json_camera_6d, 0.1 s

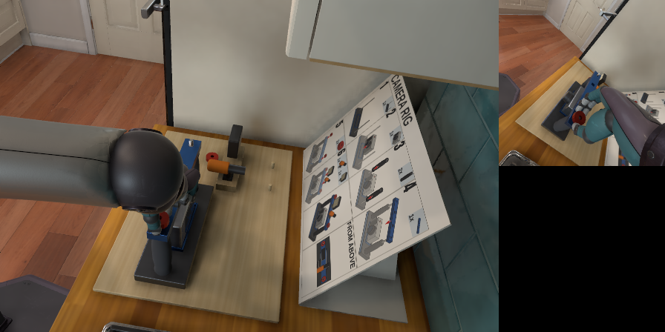R -135 78 600, -11 73 67, 3 -67 74, 21, tips 16 28 124, 24 65 125, 6 64 125, -10 43 56, -22 42 51. Camera 643, 10 -73 -68
{"arm": {"position": [-0.135, 0.078, 0.600], "rotation": [-0.994, -0.101, -0.052, 0.030, -0.673, 0.739], "gripper": 0.021, "thumb": [0.016, 0.028, 0.124], "index": [0.024, 0.065, 0.125], "middle": [0.006, 0.064, 0.125], "ring": [-0.010, 0.043, 0.056], "little": [-0.022, 0.042, 0.051]}}

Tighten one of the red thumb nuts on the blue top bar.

{"arm": {"position": [-0.135, 0.078, 0.600], "rotation": [-0.817, -0.453, 0.357, 0.567, -0.517, 0.641], "gripper": 0.006, "thumb": [0.016, 0.046, 0.119], "index": [0.022, 0.057, 0.123], "middle": [0.006, 0.056, 0.122], "ring": [-0.010, 0.044, 0.056], "little": [-0.021, 0.042, 0.051]}}
